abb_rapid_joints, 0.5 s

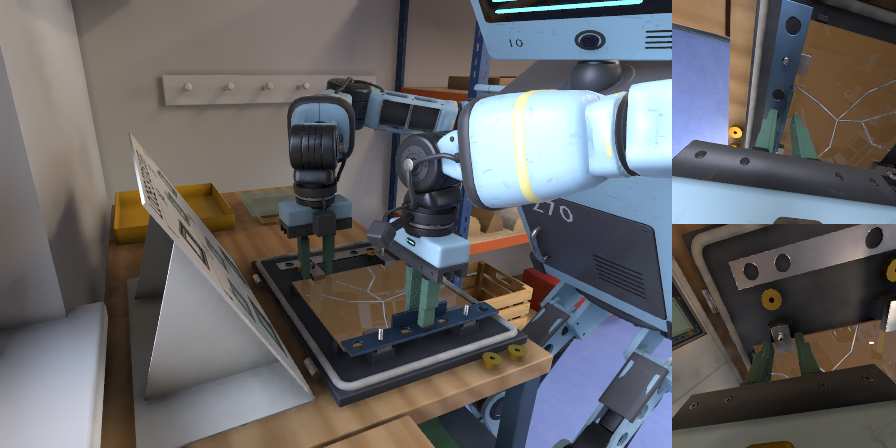R joints 134 30 -104 92 -80 82 -30, 553 -145 46, -1 0 -100, -100 0 1, 30. L joints 143 20 -110 102 105 -74 77, 484 55 58, 1 0 -100, -1 -100 0, 20. Torso joints 310. Base. Camera 806 459 372, -40 -85 -35, -90 43 1
T_ROB_R: MoveAbsJ [134.4,30.0,-103.8,91.9,-80.1,82.1,-30.0], vmax, fine, tool0;
T_ROB_R: g_MoveTo 30.1;
T_ROB_L: MoveAbsJ [143.1,19.7,-109.8,102.2,105.4,-74.2,76.9], vmax, fine, tool0;
T_ROB_L: g_MoveTo 20.0;
Set_torso [309.9];
Set_base [0.0,0.0,0.0];

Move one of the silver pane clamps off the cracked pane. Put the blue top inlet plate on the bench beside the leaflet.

T_ROB_R: MoveAbsJ [134.4,29.9,-103.8,91.7,-80.1,82.2,-30.1], vmax, fine, tool0;
T_ROB_R: g_MoveTo 0.0;
T_ROB_L: g_MoveTo 0.0;
Set_base [0.1,0.0,0.0];
